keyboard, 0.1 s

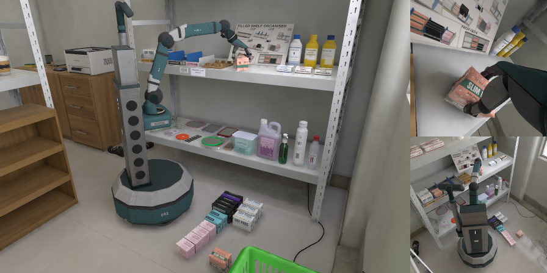R 225 255 1808, 1 100 6, 99 -2 14, 71, tips 15 5 124, 21 91 125, 4 91 125. Base. Camera 1253, 0 40 92, 100 1 0

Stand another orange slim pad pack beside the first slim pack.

> s1 i4 e6 x15
